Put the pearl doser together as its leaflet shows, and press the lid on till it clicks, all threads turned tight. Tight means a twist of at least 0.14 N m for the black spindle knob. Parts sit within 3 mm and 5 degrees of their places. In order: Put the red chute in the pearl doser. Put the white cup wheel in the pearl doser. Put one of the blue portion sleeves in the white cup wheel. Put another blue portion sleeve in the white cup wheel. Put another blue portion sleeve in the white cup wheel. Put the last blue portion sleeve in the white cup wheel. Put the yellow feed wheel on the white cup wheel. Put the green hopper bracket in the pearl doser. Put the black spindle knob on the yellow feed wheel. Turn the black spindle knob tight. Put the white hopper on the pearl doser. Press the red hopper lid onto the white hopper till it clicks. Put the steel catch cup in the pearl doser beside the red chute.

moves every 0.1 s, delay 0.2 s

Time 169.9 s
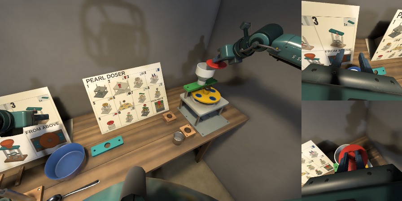C542 R577565390486567573598500518020e621539283 L395592327490570570599500514044e366540222

hold
hold
hold
hold
hold
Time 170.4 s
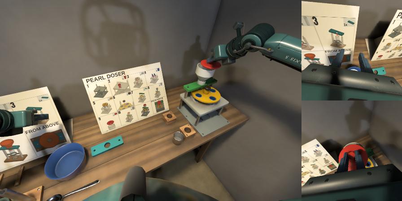C542 R572565389486567573598500519020e620538285 L395592327490570570599500514044e366540222

R501500501
hold
R500500500
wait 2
R499502503
R499504507
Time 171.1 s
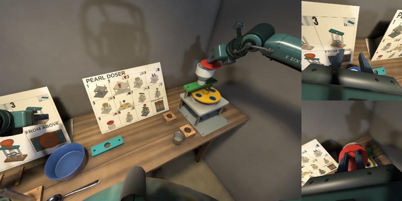C542 R572565389486567573598500519020e620538285 L395592327490570570599500514044e366540222

R498505510
R498504510
R497504509500500499500
R498504508
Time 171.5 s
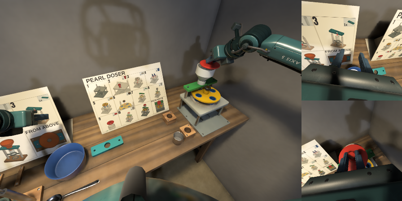C542 R571567391486567573598500519020e618539287 L395592327490570570599500514044e366540222

R499505506
R500505503
R500504500
R500502499
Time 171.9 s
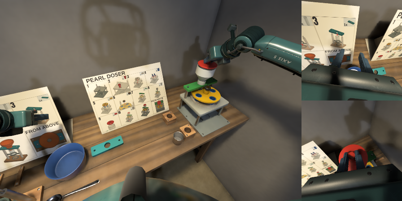C542 R571568395487567573598499519020e616539290 L395592327490570570599500514044e366540222

R500501500
hold
hold
hold
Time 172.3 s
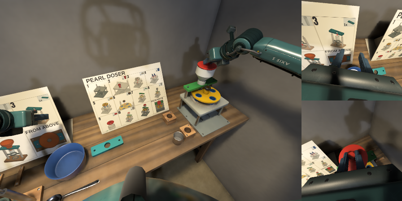C542 R571570395487567573598499519020e616540290 L395592327490570570599500514044e366540222

R500501500
R500503500
R500505500
R500505500
R500508500499500500500
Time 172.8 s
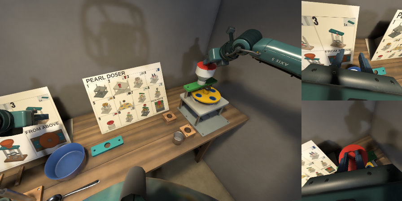C542 R571570395487567573598499519020e616540290 L395592327490570570599500514044e366540222

R500510500
R500511500
R501512500
hold
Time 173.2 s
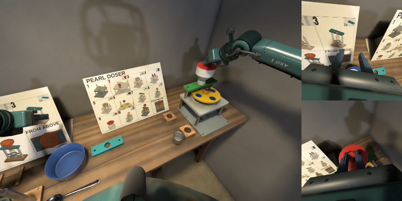C542 R571570395487566574598499519020e616540290 L395592327490570571599500514044e366541223

R500510500
R500508500
R500505500
R500503500
R500501500
R500500500
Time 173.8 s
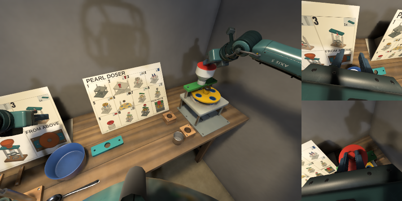C542 R571571395487566574598499519020e616540290 L395592327490570570599500514044e366541223

hold
hold
R500500500500500500514
hold
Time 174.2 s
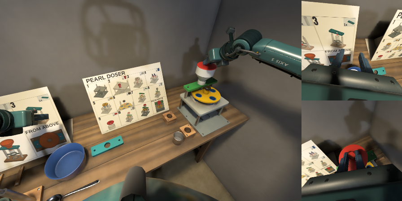C542 R571570395487567573598499519020e616540290 L395592327490570570599500514044e366540222

hold
hold
hold
R500498500
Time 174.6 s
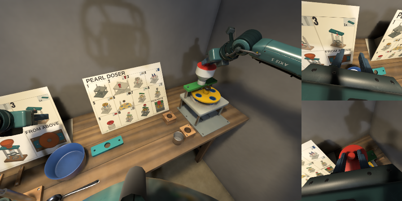C542 R570571395487567573598499519034e616540290 L395592327490570570599500514044e366540222

R500497500
hold
hold
hold
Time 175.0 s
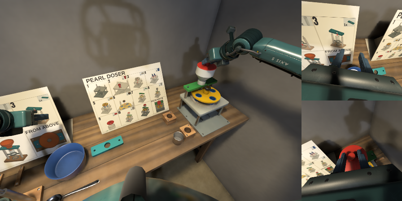C542 R571570395487567573598499519034e616540290 L395592327490570570599500514044e366540222

R501493496
R500486491
R493479484500501501500
R482478478500503501505
R468483476501505500500
